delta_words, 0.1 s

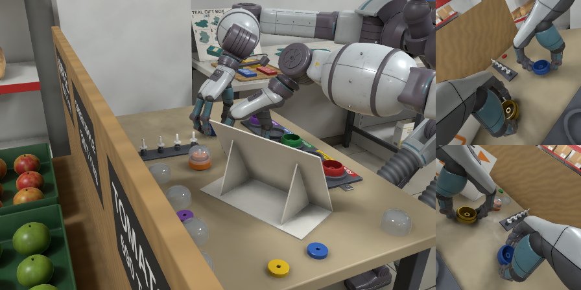R -3 451 1093, 0 100 0, -71 0 -70, 52, tips 21 22 153, 30 95 155, 6 93 155. L 79 452 949, 0 100 0, 100 0 8, 51, tips 21 -22 153, 30 -94 155, 6 -94 155. Base. Camera 477, 1 43 90, 100 -1 0

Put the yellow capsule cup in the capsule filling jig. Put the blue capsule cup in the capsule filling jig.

R right 0 close 17t500501500i500489500m500497500 L right 0 close 17t500502500i500501500m500507500 B500500500
